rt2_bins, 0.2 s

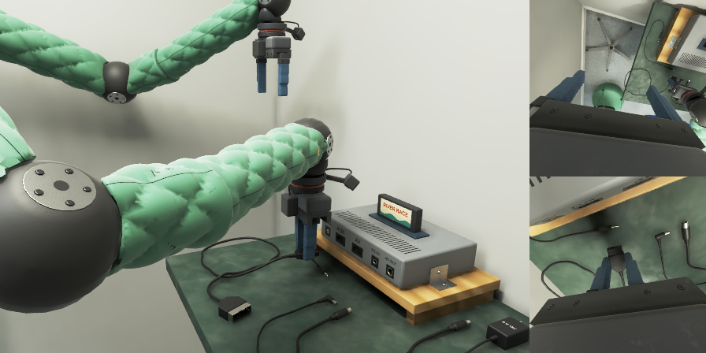R 812 -270 62, 0 0 -100, -8 -100 0, 25. L 887 39 344, 0 0 -100, 0 -100 0, 110. Camera 437 -915 410, 40 88 -26, 91 -41 0

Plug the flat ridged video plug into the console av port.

0 140 107 132 128 128 136 254 128 128 128 128 128 128 0
